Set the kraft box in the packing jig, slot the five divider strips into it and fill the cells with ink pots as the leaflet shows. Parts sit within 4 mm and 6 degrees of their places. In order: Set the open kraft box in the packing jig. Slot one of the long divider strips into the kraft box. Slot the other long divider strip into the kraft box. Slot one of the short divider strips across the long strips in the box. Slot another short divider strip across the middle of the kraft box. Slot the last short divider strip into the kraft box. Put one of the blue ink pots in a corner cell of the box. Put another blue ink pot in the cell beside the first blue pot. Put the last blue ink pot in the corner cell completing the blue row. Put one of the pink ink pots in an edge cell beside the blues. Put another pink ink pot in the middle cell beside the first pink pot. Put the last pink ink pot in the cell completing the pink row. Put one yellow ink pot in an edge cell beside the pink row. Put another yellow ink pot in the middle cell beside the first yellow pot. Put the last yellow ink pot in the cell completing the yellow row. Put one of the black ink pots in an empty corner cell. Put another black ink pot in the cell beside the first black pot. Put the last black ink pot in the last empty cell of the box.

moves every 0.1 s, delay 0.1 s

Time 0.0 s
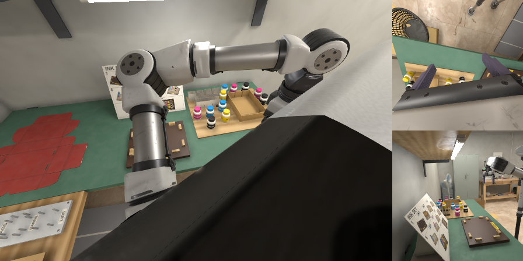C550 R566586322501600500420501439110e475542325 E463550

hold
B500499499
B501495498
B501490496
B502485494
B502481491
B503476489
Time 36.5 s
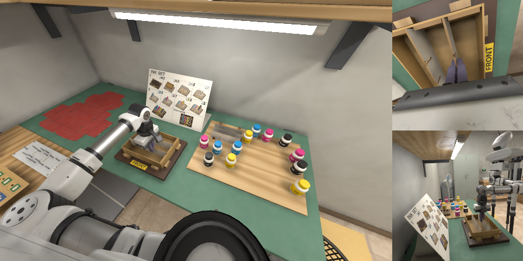C546 R452643354500600500459500409003e423587268 E514546

hold
hold
hold
hold
R500487500
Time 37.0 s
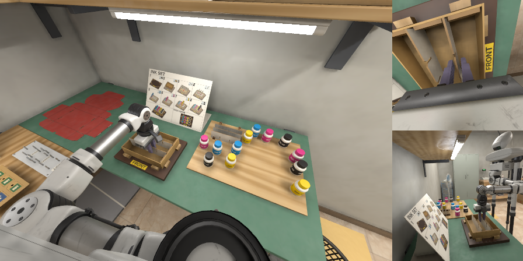C546 R452643354500600500459500409018e423587268 E514546

R503474501
R516469504
R532473508
R545484511
R551494513
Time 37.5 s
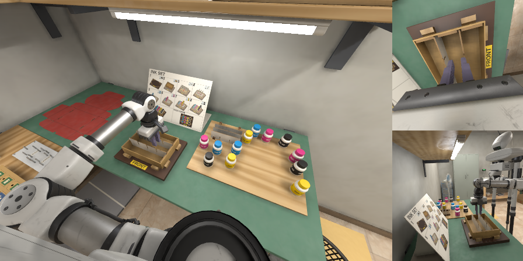C546 R461631357500600500459500409018e424581273 E514546

R553499514e515503536
R554501513500499500500
R554502513
R553502514
R553501514
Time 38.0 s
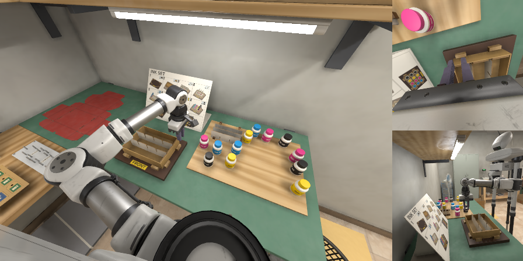C546 R490630364499600500460500408018e432580292 E514546

R554501514
R554502513
R553502513
R553501514
R553501514
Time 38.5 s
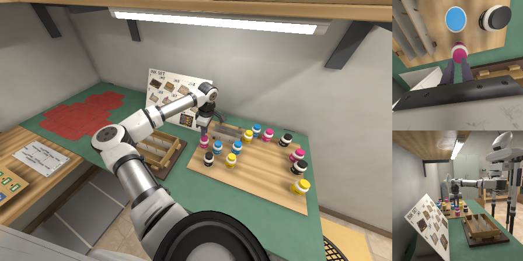C546 R520631371499600499460499408018e448579312 E514546

R553503513e539503529
R550505512501499499500e539505525
R539509509e530506517
R525510507
R512507503
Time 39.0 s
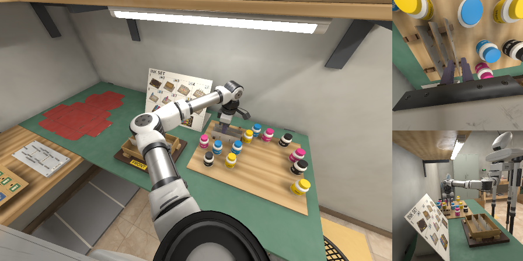C546 R544634377500600500461500408018e468580326 E514546

hold
hold
R499500500
R500502500
R500508501
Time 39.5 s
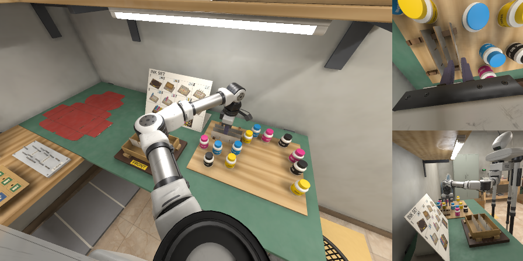C546 R546636378500600500461500408018e470581328 E514546

R500515501
R500519500
R501519500
R500518500
R500515500
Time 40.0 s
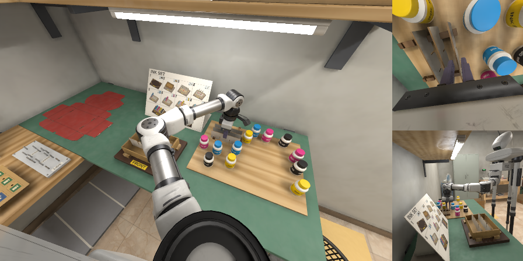C546 R546644378500600500461500408018e471584328 E514546

R500509500
hold
hold
R500500500500500501483
hold
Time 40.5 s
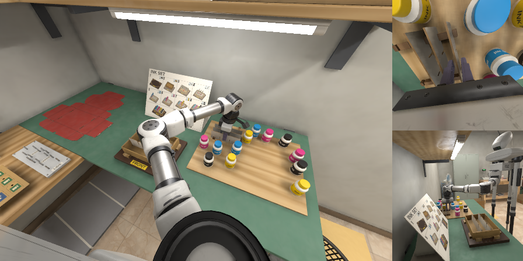C546 R546647378500600500461500408018e471587328 E514546

hold
hold
hold
hold
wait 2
R500487500500500500504
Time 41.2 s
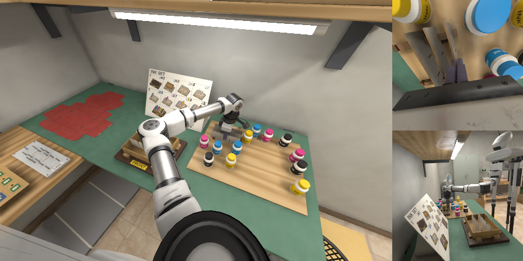C546 R546647378499600500461500408003e471586328 E514546

R499472500
R499459500
R496453499
R482456498500496500500
R467465497500491500500e478487488
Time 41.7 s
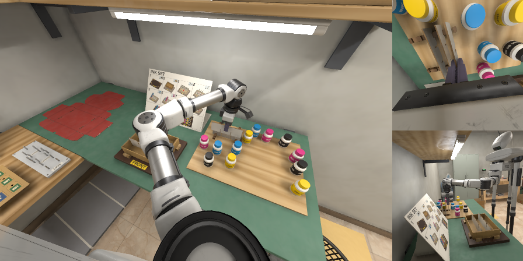C546 R545629378499600500461500408003e470578328 E514546

R460479497500486500500
R460491497500484501500
R460497497500483501500
R460500497500482501500
R460500497500482501500
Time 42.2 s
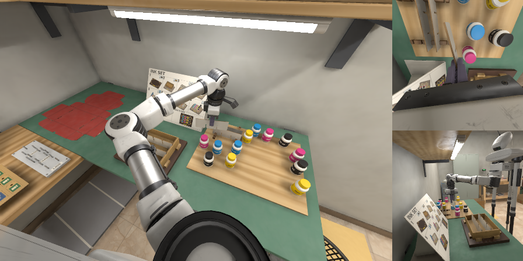C546 R523620376499600501488500401003e456573319 E514546

R460500497500482501500
R460500497500482501500
R460500497499482501500
R460500497499482501500
R460500497500482501500
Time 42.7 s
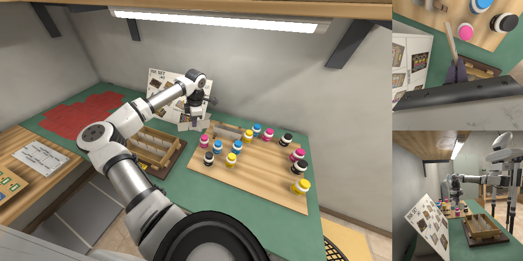C546 R502620375497600499522500403003e445572308 E514546

R460500496500482501500
R460500496500482501500
R460500497500483501500e487503483
R460500497500483501500
R460500497500482501500
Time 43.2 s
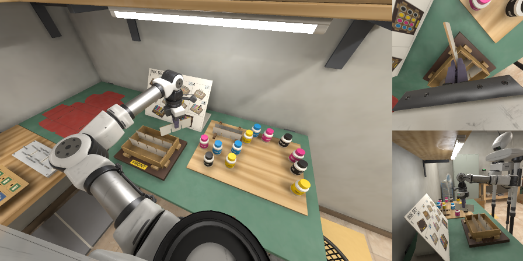C546 R480621373496600498553500415003e436573298 E514546

R461500497499482501500e490490482
R461500497499482501500e492484484
R460500497500482501500e492489484
R460500496500482500500
R460501496500483500500
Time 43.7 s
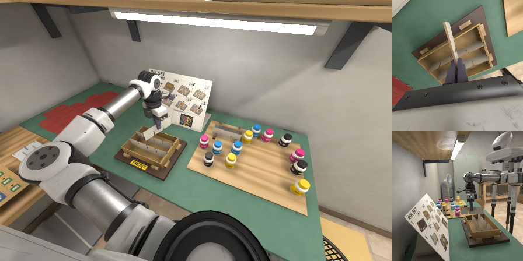C546 R458621371496600496579500438003e431569289 E514546

R458502497500484501500
R457504497499486501500
R466509497499491500500
R477513498500496500500
R489510499
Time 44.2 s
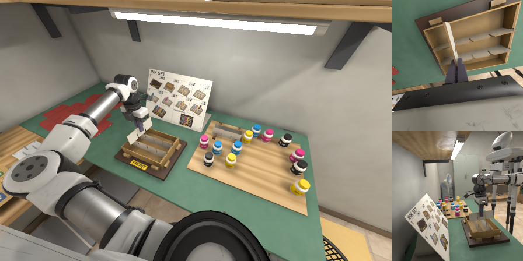C546 R437624369498600494591500459003e428570283 E514546

hold
hold
hold
R500505500
R500510500
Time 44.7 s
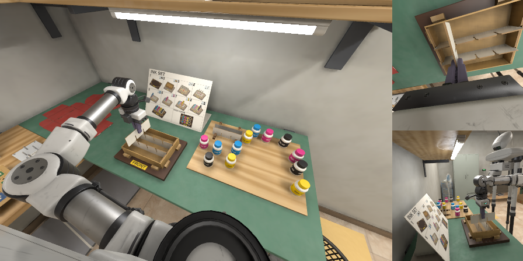C546 R436626369497600494591500459003e427571282 E514546

R500512500
R500510500
R500509500
R500508500
R500506501
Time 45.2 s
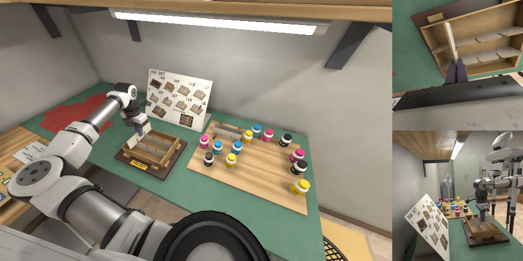C546 R436632369497600494591500459003e427574282 E514546

R501505502
R501505502
R500507501
R500510500502500499500
R500514499504500498500
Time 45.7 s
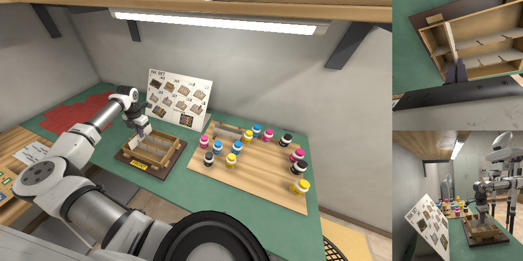C546 R436635370497600495591500459003e427576283 E514546

R500517499504500498500
R499517499
R500513499501500500500
R500509500
hold
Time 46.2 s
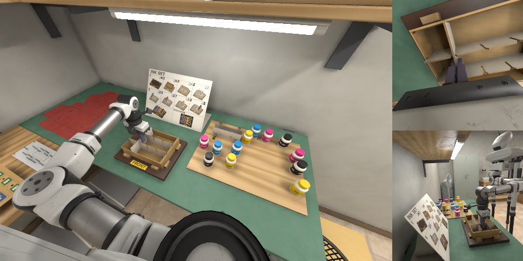C546 R436643369499600499591500459003e426580279 E514546

hold
hold
R500500500500500500515
hold
hold
hold
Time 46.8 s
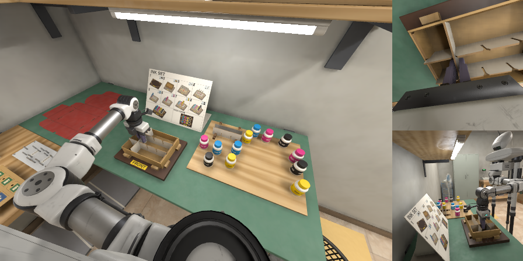C546 R436643369499600499591500459016e426581279 E514546

hold
hold
hold
hold
R500488500
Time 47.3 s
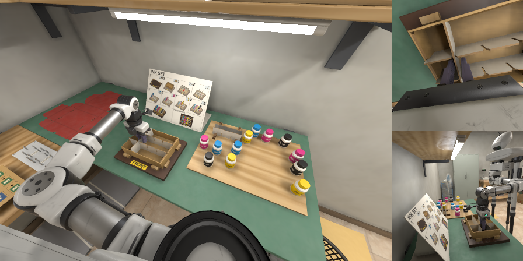C546 R436643369499600499591500459018e426581279 E514546

R502475500
R515469502500502500500
R530473504500506500500
R540482506500512500500
R543493506500516500500
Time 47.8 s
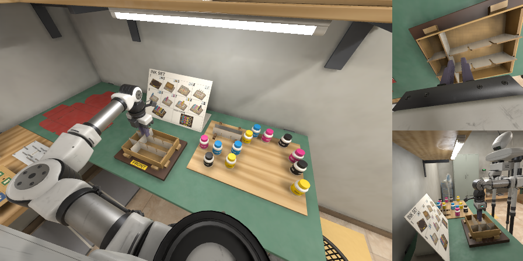C546 R444631371499600500588501453018e427575281 E514546

R543499506500518500500
R542501506500518499500
R541501506499518499500e509503517
R541501506500519500500e510503518
R542501506500519500500e511504519
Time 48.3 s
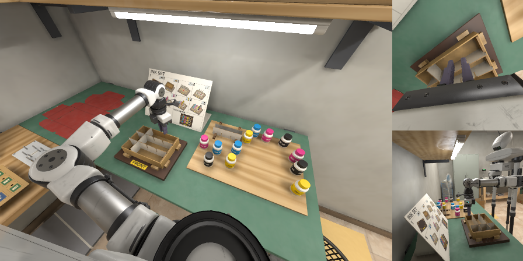C546 R467630374499600500568500427018e431574290 E514546

R542500506500518500500
R541501506500518500500
R541502505500518499500
R542501506500518499500
R542501506500518500500
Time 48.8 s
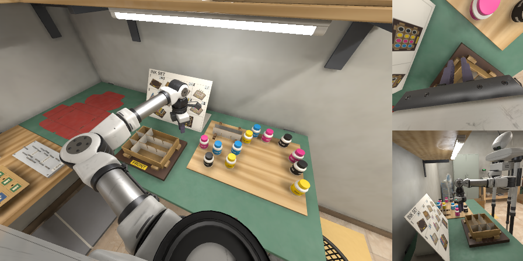C546 R490631377500600500539500408018e438575301 E514546

R541501506500518500500
R541501506500518500500
R541500506500519500500
R541500506500519499500
R541501506500518499500
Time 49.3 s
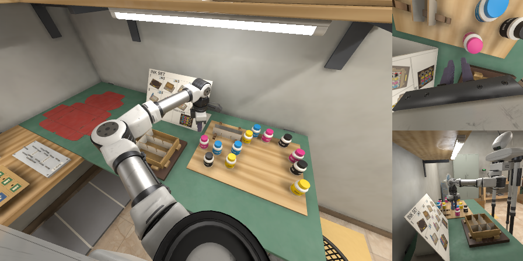C546 R513631380499600500505500400018e449575313 E514546

R542501506500518500500
R542501506500518500500
R542501505500518500500
R543503506500517500500
R544504506500514500500
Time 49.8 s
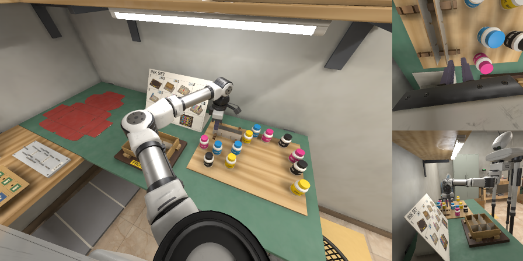C546 R536632383500600500471500404018e464575324 E514546

R536508505500509499500
R525510503
R512507502
hold
hold
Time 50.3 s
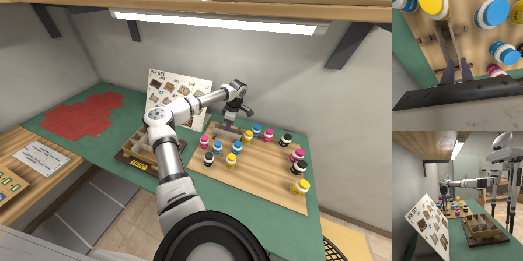C546 R550636385500600500460500408018e477577331 E514546

R500500500500500500500
R501500500
R505500498
R510499495
R513499494
R511500495e507503503
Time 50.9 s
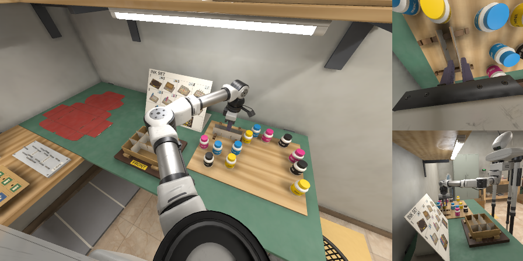C546 R552635384500600500461500408018e478577331 E514546

R506500498e503505501
Re502502501
R500501500
hold
hold
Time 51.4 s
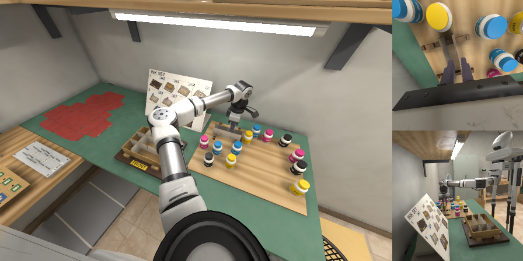C546 R555636383500600500461500408018e480578332 E514546

hold
R499508500
R498516500
R498520501
R499519501
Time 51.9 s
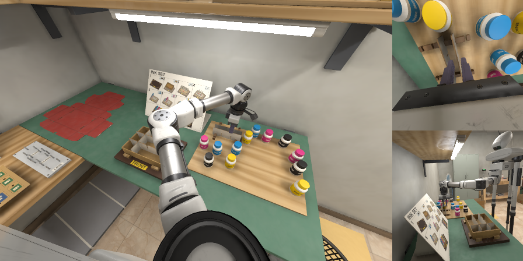C546 R554640383500600500460500408018e480580332 E514546

R500518500
R500516500
R500510500
hold
hold
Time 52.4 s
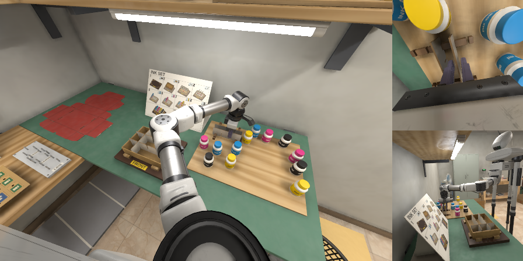C546 R554648383500600500460500408018e480584331 E514546

R500500500500500500483
hold
hold
hold
hold
hold
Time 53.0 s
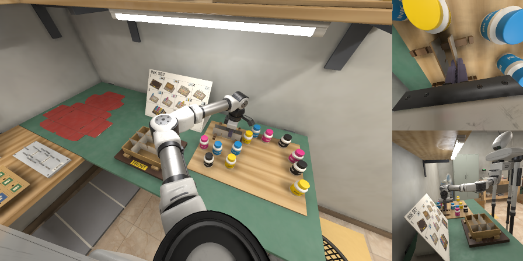C546 R554648383500600500460500408003e480584331 E514546

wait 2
R500487500500500500504
R500473500
R499459500
R496452499500499500500
R482456497500496501500
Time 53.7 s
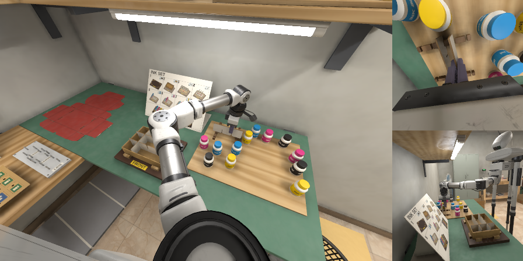C546 R554638383500600500461500408003e479579331 E514546

R469466494500491501500
R462479493500487500500
R461490493500484500500
R462497494500482501500
R462500494500482501500
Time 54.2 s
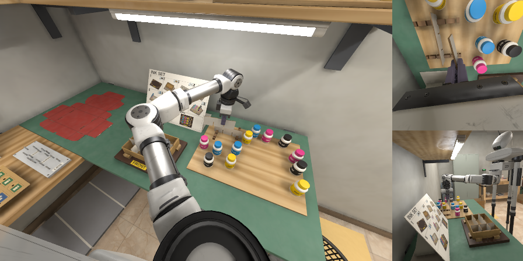C546 R538622380500600501478501402003e467570325 E514546

R462500493500482501500e473502482
R462500493500482501500
R462500494499482501500
R462500494499482501500
R462500493500483501500
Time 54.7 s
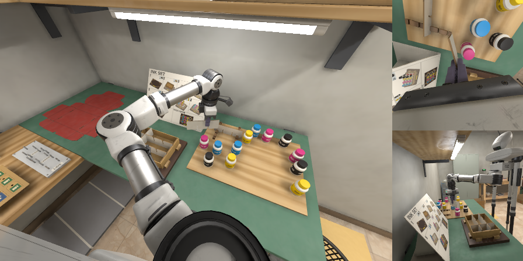C546 R518621377498600500512500401003e452570315 E514546

R462500493500483501500
R462500494500482501500
R462500494500482501500
R462500493500482501500
R462500493499482500500
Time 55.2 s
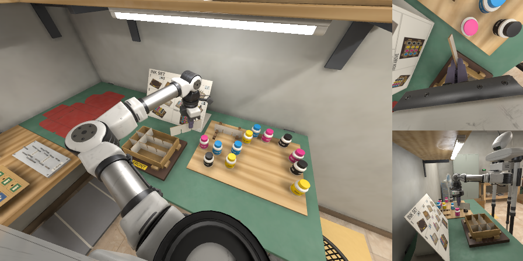C546 R497621373497600499544500410003e441569304 E514546

R462500493499482500500
R462500494500482501500
R462500494500483501500
R462500493499483501500
R463500493499482501500e490503483
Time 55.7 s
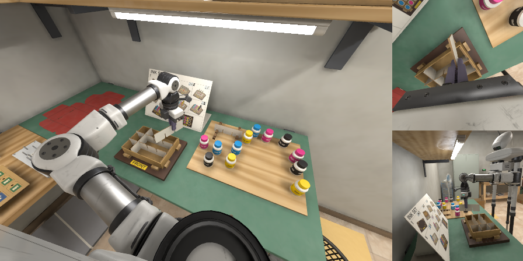C546 R476621370497600497572500430003e433568293 E514546

R462500493500482501500
R459502493500483500500
R459505493500486500500
R467510494499491500500
R478513496
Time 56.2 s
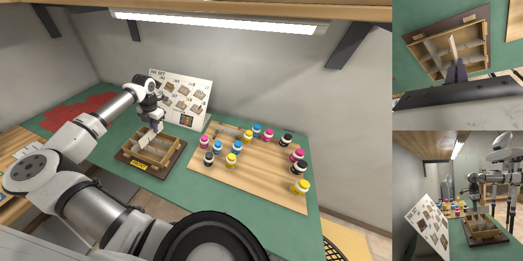C546 R455622366498600496590500456003e428570282 E514546

R489509499500499501500
R497503500
hold
hold
R505502498502500499500
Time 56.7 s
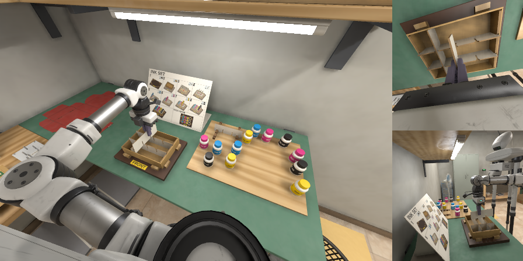C546 R449626365497600495591500459003e427571280 E514546

R510504497504500498500
R509507497504500498500
R505509498503500498500
R502507499
hold
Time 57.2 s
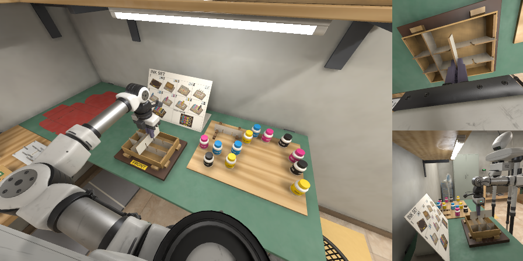C546 R452629364500600500591500459003e425574277 E514546

hold
R500500500500500500510
hold
hold
hold
hold
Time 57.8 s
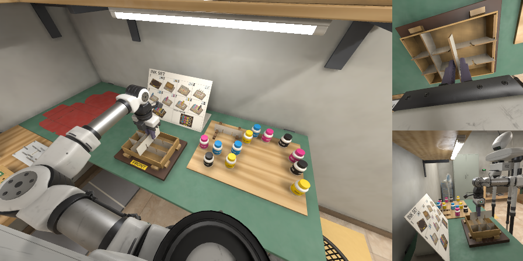C546 R452629364500600501591500459013e425574277 E514546

R498500496
R496500491
R495499489
R496499490
R497500494
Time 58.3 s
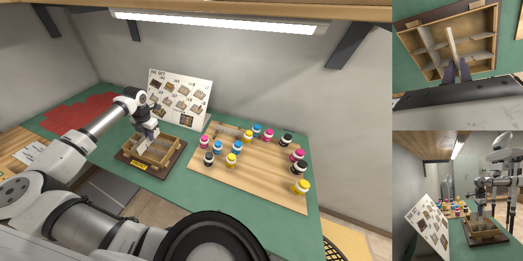C546 R450629360500600501591500459013e424574274 E514546

hold
hold
R500500500500500500487
hold
hold
hold
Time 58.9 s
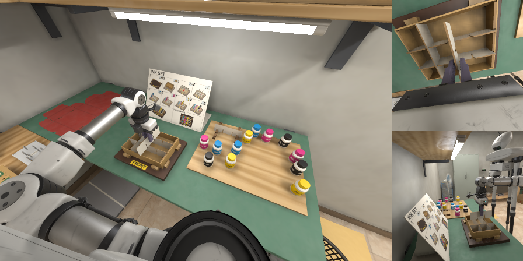C546 R450629359500600501591500459013e423574272 E514546

hold
hold
hold
hold
R499494503498500501504
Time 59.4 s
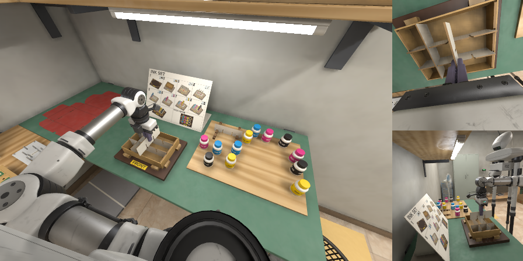C546 R450629359500600501591500459003e423574272 E514546

R498488506497500502500
R497490510496500502500
R496496512496499502500
R497499508
R499500503
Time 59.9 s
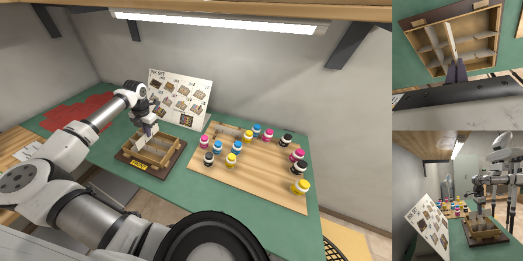C546 R449625363497600495592500460003e426571278 E514546

hold
hold
R500506500
R500510500
R500511500
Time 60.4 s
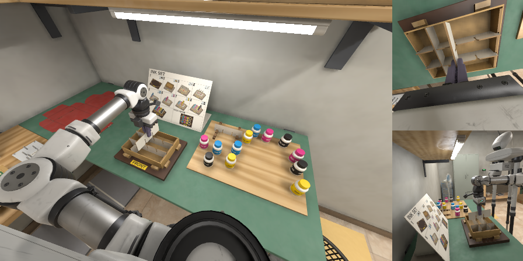C546 R448627364497600495592500460003e426571279 E514546

R500509500
R500508500
R500508500
R500507501
R501505502
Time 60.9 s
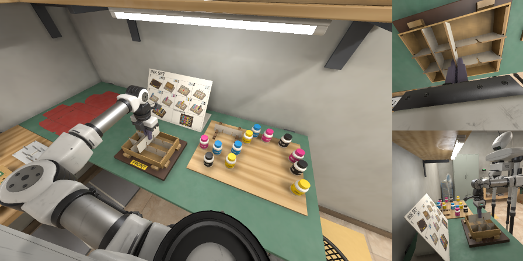C546 R448632364497600495592500460003e426573279 E514546

R501505502
R500507501
R500510500502501499500
R500514499504501498500
R500517499504500498500
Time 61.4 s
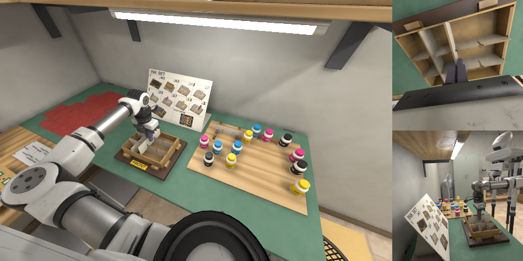C546 R449636364498600497591500459003e426575279 E514546

R500517499
R499513500501500500500
R499509500
R500505500
hold
